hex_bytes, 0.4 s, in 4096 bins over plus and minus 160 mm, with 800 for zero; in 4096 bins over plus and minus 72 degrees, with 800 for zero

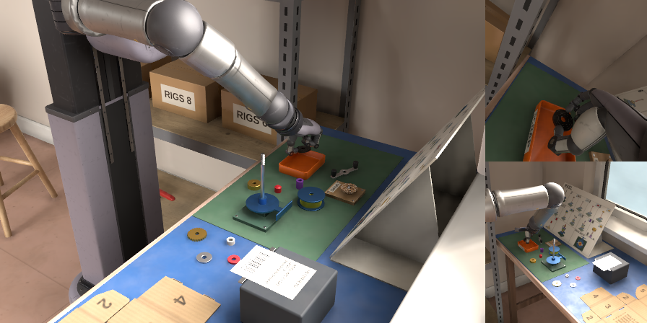R 134 610 1084, 3 98 21, 86 -13 49, 18, tips 14 18 91, 14 59 92, 5 38 53, -8 36 47. Base. Camera 652, -1 51 86, 100 1 0

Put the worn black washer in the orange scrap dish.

7CF7D99307FE7FF80BF5D800800800800800800800800800800800800800800800
